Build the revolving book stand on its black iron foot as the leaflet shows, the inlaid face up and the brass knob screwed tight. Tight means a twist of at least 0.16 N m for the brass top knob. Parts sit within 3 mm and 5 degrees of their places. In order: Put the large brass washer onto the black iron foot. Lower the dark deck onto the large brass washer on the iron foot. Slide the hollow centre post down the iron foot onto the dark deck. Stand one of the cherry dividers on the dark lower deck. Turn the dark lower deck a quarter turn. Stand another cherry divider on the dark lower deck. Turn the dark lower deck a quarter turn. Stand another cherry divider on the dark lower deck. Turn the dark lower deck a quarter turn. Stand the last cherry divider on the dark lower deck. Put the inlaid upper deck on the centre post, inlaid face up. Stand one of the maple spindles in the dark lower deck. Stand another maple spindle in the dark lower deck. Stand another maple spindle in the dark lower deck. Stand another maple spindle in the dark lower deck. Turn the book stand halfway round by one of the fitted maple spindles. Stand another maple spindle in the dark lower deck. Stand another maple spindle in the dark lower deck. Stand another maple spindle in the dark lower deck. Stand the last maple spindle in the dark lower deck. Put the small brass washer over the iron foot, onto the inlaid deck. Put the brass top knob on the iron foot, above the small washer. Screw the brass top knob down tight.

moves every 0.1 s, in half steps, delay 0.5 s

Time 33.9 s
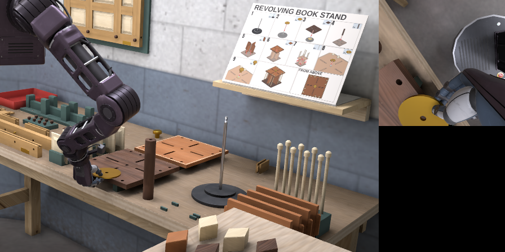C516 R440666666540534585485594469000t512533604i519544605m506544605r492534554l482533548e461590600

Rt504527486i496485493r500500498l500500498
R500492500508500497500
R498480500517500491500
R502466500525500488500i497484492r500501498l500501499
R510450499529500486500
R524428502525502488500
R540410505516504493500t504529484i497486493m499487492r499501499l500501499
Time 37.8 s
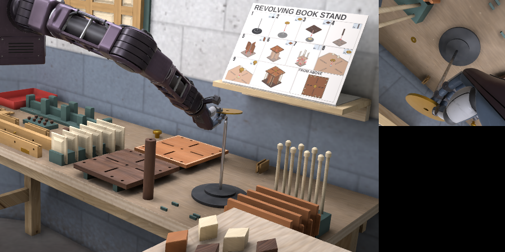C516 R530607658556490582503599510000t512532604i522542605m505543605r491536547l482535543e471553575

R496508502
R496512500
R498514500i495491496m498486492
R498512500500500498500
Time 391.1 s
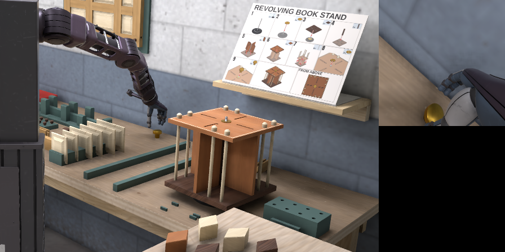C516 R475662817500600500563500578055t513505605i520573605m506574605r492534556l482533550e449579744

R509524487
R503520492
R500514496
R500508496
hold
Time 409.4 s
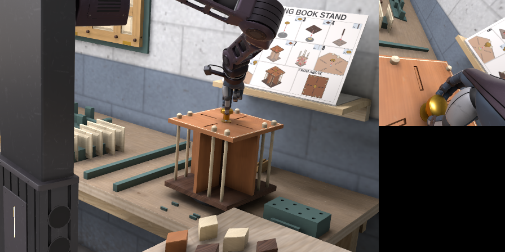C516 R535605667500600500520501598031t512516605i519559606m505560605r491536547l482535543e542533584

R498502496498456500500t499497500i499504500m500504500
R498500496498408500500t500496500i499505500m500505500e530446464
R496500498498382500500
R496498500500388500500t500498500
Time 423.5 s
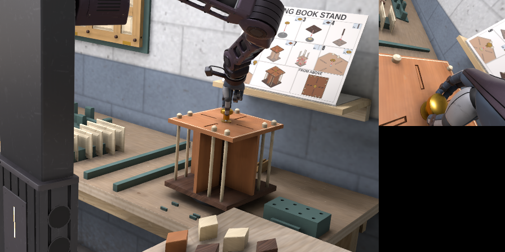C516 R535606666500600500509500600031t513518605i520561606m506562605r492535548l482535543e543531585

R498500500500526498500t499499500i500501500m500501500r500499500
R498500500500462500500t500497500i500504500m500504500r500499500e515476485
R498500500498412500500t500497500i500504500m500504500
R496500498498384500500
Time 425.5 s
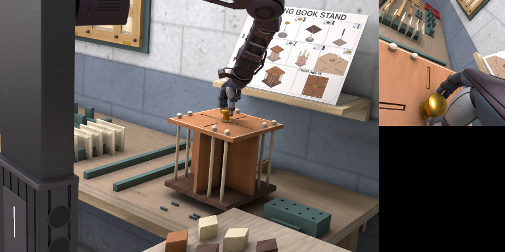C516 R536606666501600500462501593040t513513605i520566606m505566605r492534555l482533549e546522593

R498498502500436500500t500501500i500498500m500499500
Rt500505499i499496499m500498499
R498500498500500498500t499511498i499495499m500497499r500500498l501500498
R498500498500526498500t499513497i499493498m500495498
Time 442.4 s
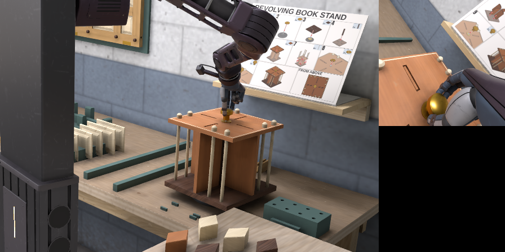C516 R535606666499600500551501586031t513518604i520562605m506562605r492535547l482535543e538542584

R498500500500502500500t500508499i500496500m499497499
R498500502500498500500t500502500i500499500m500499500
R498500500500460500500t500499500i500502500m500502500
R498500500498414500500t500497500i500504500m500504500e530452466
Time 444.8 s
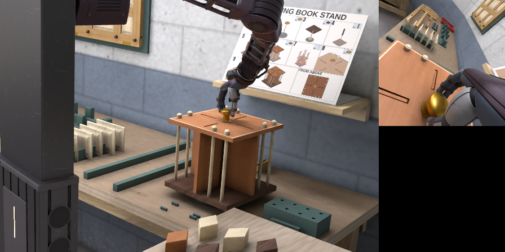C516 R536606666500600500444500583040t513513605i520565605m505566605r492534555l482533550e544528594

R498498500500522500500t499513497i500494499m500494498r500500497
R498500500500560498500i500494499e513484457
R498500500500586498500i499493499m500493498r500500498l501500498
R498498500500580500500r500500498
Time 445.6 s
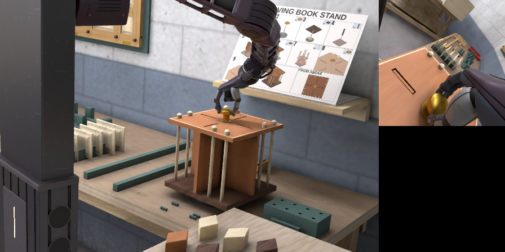C516 R536606666501600500425501567031t512518604i521562605m506562605r492534553l482533548e544528596

R498498500500538502500e507458516
R494500500500534502500t501512498r500501498l500501499
R496500500500532502500
R498498500500532500500
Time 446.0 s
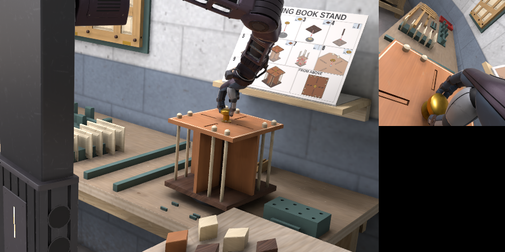C516 R535606666500600499458501591031t512518604i520561605m506562605r492534551l483533546e546522593

R498498500500532498500
R498500500500530498500
R500500500500530498500
R500500500500534500500
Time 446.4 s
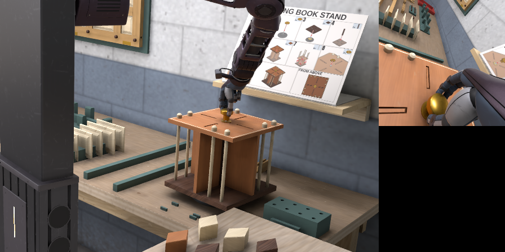C516 R535606666500600500482500598031t512517604i520561605m505561605r492534549l482534544e546520593

R498500500500560500500
R498500500500590500500
R498500500500612498500e465572508
R498500500502614498500t501510498i500495499m499495499r500501499l500501499
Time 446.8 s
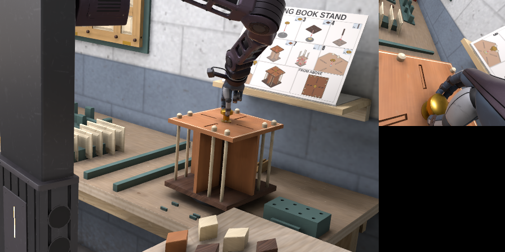C516 R535606666500600500502500600031t512517604i520561605m505562605r492534548l482534544e544529586

R498498500502582498500t500504500i500498500m500498500
Rt499499500i500501500m500501500r500499500l500500501
R498500500498472500500t500497500i499503500m500503500r500499501l500499501
R498500500498418500500t500497500i499504500m500504500e528454470
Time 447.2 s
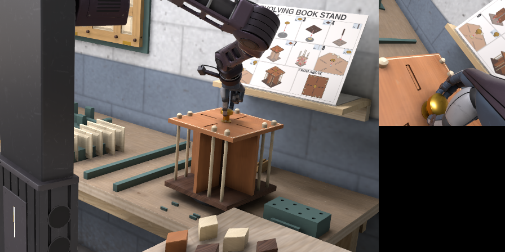C516 R535606666499600499546501589031t513518605i520561605m506562605r492534548l482534544e539541584

R498500498500386500500i500503500m500503500
R496500500500382500500t500498500m500501500r500500501l500500501e539420489
R496498502502410500500r500500503l501499503
R498496504502442500500
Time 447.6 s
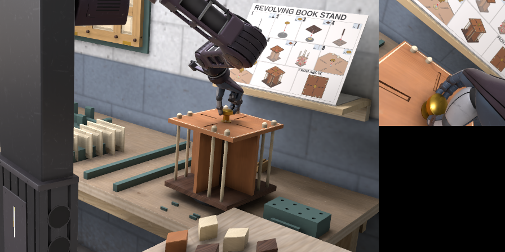C516 R535606666500600500580500560034t512516605i520562605m505562605r492534548l482535543e536545587

R498498502500462502500r500500503l500499503
R498498500500468502500r500500503l500500503
R498498500500470502500r500500504
R496498500500470500500r500500502
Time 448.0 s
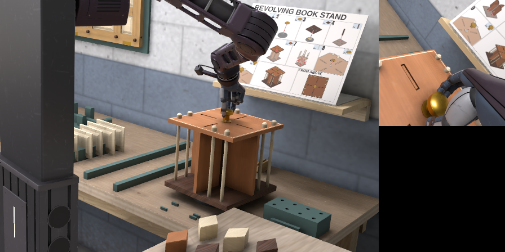C516 R535607666501600499522501598040t512513605i520566605m505566605r492534549l482534544e543532584

R496498500500470500500r500500502l500500501
R496498500500470500500e507450546
R502498502500468498500
R500498502500464498500
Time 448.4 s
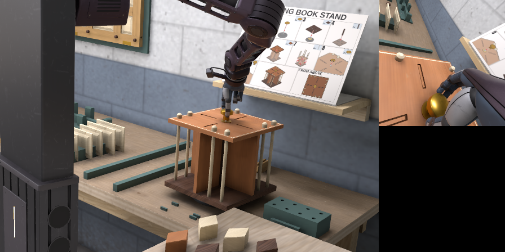C516 R535607666500600500495500600040t513513605i520566605m505565605r492534553l482533548e545525589

R496498498500458500500
R496498498500458502500
R496500500500456500500
R496500502500448500500t500506500i500495500m500495500e489524519
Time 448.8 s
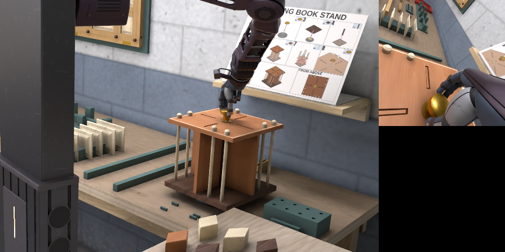C516 R535606666500600500475500597040t513513605i520566605m505565605r492534555l482533550e547518596

R496500500500422500500
R496498500500410500500i500495500m500495500
R496500500500434500500t500501500i500499500m500499500
Rt500506499i499497500m500498499r500500499
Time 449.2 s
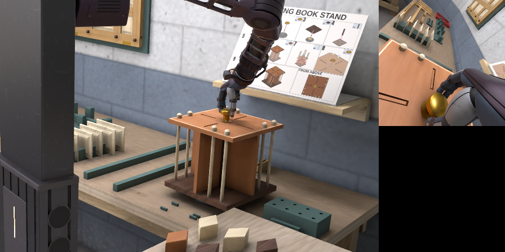C516 R536606666500600500450500587040t513513605i520566605m505565605r492534555l482533550e545526593

R498498498500498500500t500511497i499496499m500496498r500500498l500500498
R498498498500522498500t500514497i499494499m500494498r500500497l501500498
R498500500500560498500e515480459
R496498500500586498500i499493499m500493499r500500498l501501498
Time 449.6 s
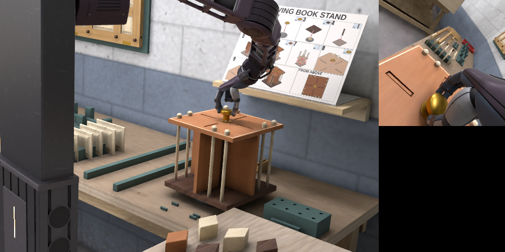C516 R535606666500600500415500552033t513516605i520562606m505562606r492534555l482533550e542531602

R496498498500582500500r500500498l500500498
R498498500500562502500t502512498r500500498l500500498
R498500502500548500500
R498500502500546498500m500493498r499500498l500500498
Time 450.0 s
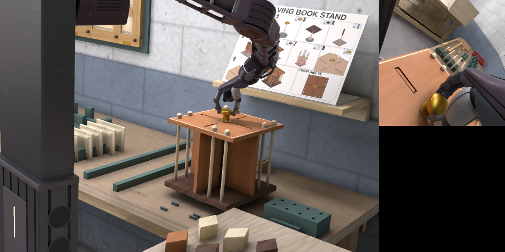C516 R536606666500600500416500555032t512518604i520562605m505562605r492534553l482533548e543530599

R496500500500544500500
R492500499500536502500e505468512
R494500498500530502500t502513497m500494498r500501498l500501499e499516480
R498500500500528500500
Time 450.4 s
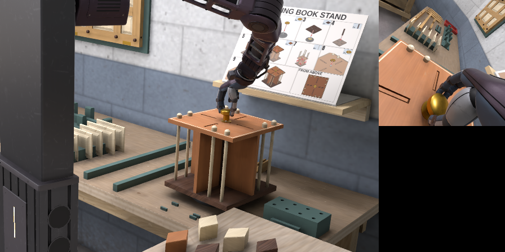C516 R535606666500600499453500588032t512517604i520562606m505562606r492534551l482533546e545524593

R500500498500528500500
R498498500500528500500
R498500500500528498500
R498500500500528498500
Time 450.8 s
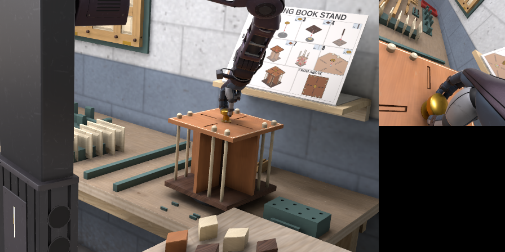C516 R535606666500600500477500597031t511517605i520561605m505561605r491534549l482533544e546518595

R498498500500528500500
R498500500500534500500
R498500500498562500500
R498500500500594500500e470568494
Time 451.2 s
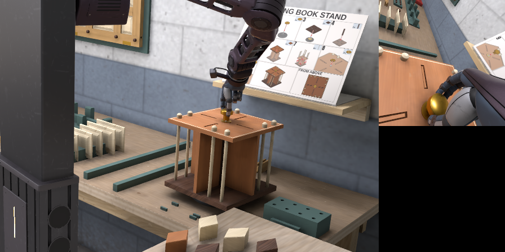C516 R535606666500600500495500600031t511517604i520561606m505562605r492534548l482534544e545527588

R498500500500614498500
R498498500502610498500t502509499i500495499m500495499r500501499l500501499
R498498500500576498500t500503500i500499500m500499500r500501500l500500499
R498500500500526498500t500499500i500501500m500501500r500499500l500500501
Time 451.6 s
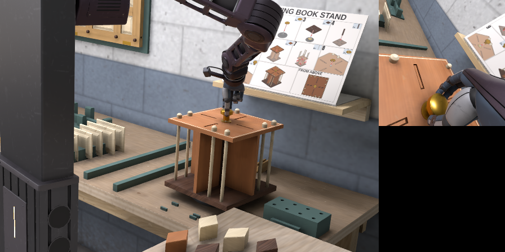C516 R535606666500600500517500599031t512517604i520561606m505562605r492534548l482534544e542534584

R498500500498460500500t500497500i499504500m500504500r500499500l500499501e515474485
R498500500498412500500t500497500
R498500498500384500500i500503500e538428471
R496500500500386500500r500500503l500500501
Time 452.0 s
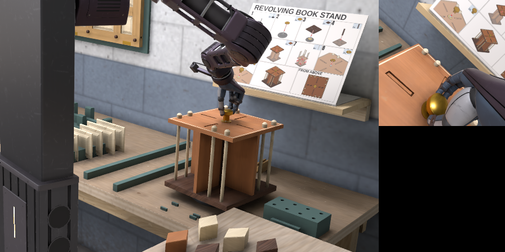C516 R535606666500600500576500565032t512517605i520562606m505562605r492535547l482535543e535546588

R498496502502414500500t501499500r500499503l501499503
R498496504502446502500r500500505
R498498502500462502500r500500504l500500501
R496498500500466500500l500500501
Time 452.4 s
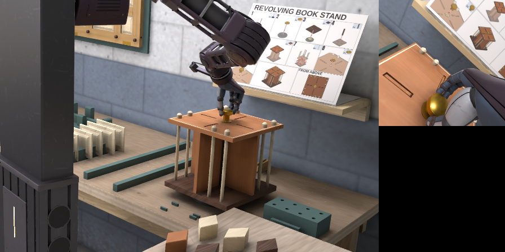C516 R535607666500600499553501585039t512514605i519565606m505565605r492534548l481534544e539539584

R496498500500468500500r500500502l500500501
R496500498500468502500r500500502
R498498500500468500500l500500501
R504498502500468498500l500500501
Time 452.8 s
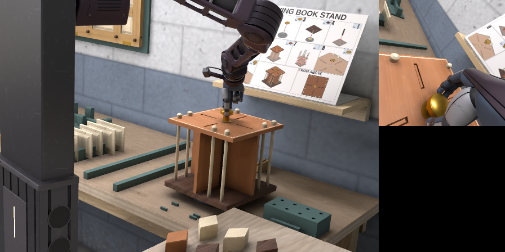C516 R535607666500600500504500600040t513513605i520566606m505566605r492534552l482533546e544528586

R502498502498464498500l500500501
R496498500500458500500l500500501
R494498496500456502500l501500502
R496498498500456500500
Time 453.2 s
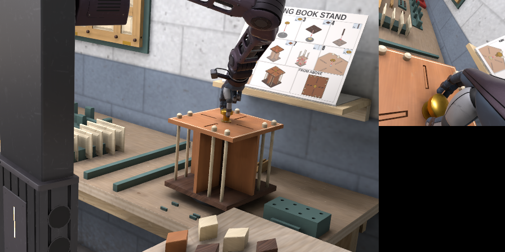C516 R535607666499600500481500598040t513513605i520566606m505566605r492534555l482533547e546519594

R496500500500452500500t500505500i500494500m500495500
R496500502500428500500e489526537
R496500502500408500500t500505500i500494500m500495500
R498498500500426500500t500505500i500499500m500500499
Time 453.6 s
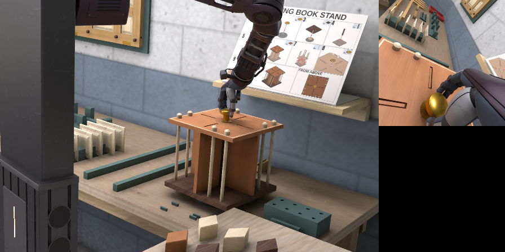C516 R536606666500600500457500590040t513513605i520566606m505566605r492534555l482533549e545524593

R498498500500462500500t500504499i500497499m500498499
R498500498500494500500t499509498i499494499m500496499r500500498l500500498
R496500498500508500500t499512497i499492498m500493498
Rr500500497
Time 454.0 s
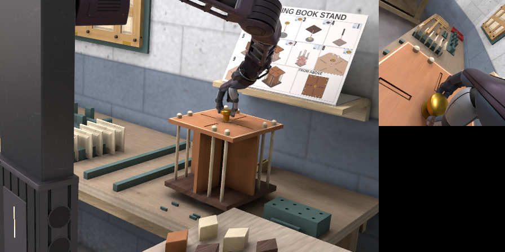C516 R535607666500600500425500567034t513516605i520562606m505563606r492534555l482533550e543530599

Rt501512498i499492499l500500498
R498498500m500494499r500500498
Rr500500498l501500498
hold
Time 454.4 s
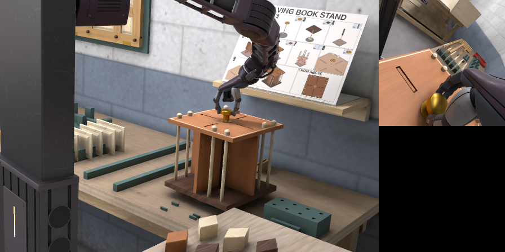C516 R535607666500600500412500548032t513517604i520562606m505562605r492534554l482533549e542531602

R498500500500524498500r500500498l500500498
R498500500500566498500e513482451
R498500500500586500500r500500498l500500498
R498500498502574500500
R498500500500556500500e511468483
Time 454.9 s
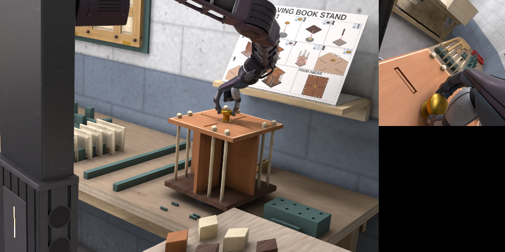C516 R535606666500600500413500550031t513517605i520561606m505561605r492533551l483533546e542531602

R498500500500548500500r500501499l500501499
R498500502500546500500e512444525
R496500500500542500500e510442533
R496500498500534502500e504480506
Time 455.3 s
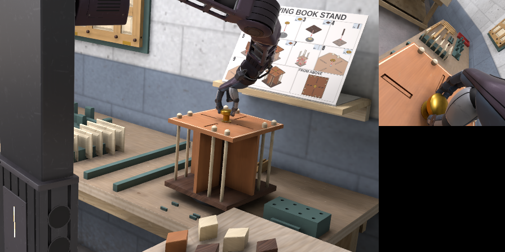C516 R535607666500600500440500580031t512517605i520561606m505561605r492533549l482533544e544527593

R496500500500530502500i499493498r499501499l500501499
R498500500500530500500
R498500500500528498500t504513497
R498500500500528498500
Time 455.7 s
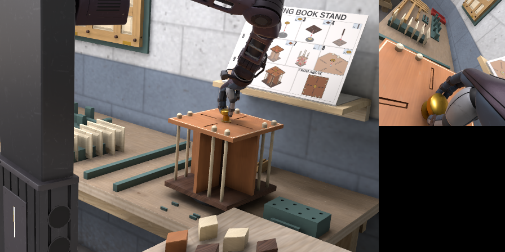C516 R535607666500600500469500595031t512517605i520561606m506561605r492534548l482534543e546517597

R498500500500528500500
R500500500500528500500
R498498500500528500500
R496500500498548500500
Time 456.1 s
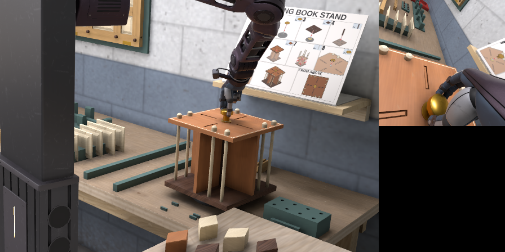C516 R535607666500600500488500599031t511517605i520561605m505561605r491535547l482535542e546524590

R498500500498580500500
R498500500500606498500e464572503
R498500500502616498500t502512498r500501500
R498498500502594498500t500506499i500496499m500497499
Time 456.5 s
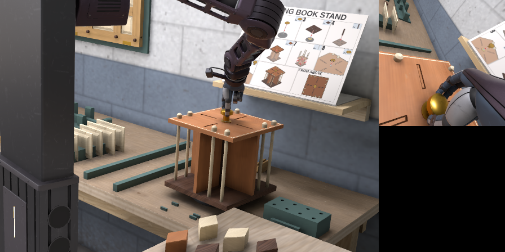C516 R535607666500600500507500600031t513517604i520561605m505561605r491535547l482535542e543530585

R498498500500552498500t499500500i500501500m500501500r500499500
R498500500498492498500t500498500i500503500m500503500r500499500
R498500500498434500500t500496500i500504500m500504500e524462474
R498500498500396500500
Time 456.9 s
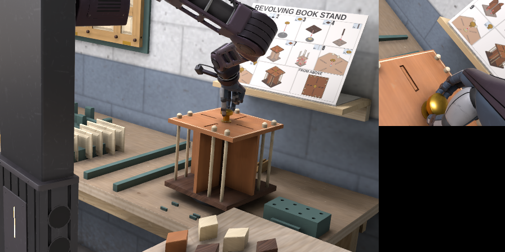C516 R535607666499600499558501582031t514517604i520561605m506561605r491535547l482535542e537543585

R496500498500380502500i500502500e541422481
R498498500500398500500r500499502l501498502
R500496504502430500500r500499505l500498504
R498498504502454502500l500499504
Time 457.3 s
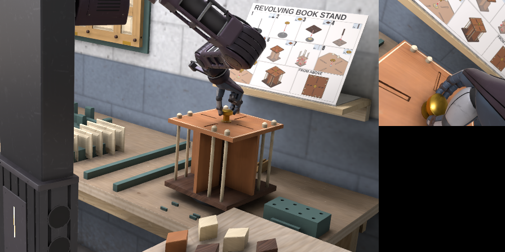C516 R535607666500600499574500567035t513515605i520563605m506563605r492535547l482535542e537544586

R496498502500464502500l500500502
R496498500500466500500r500500502l500500501
R496498500500466500500l500500501e513444545
R498498498500466500500r500500502e512440551
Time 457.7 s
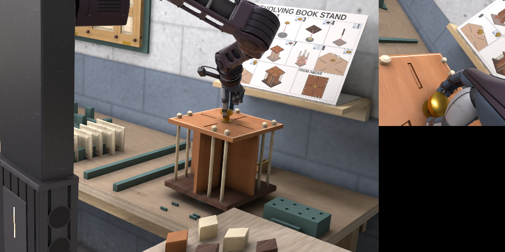C516 R535607666501600499514501599040t513513605i520566605m506566605r492534548l482534543e543532585

R502498500500466500500r500500502l500500501e506462534
R500500502500462498500l500500501
R496498502500458500500r500500502l500500501
R496498498500456502500l501500501
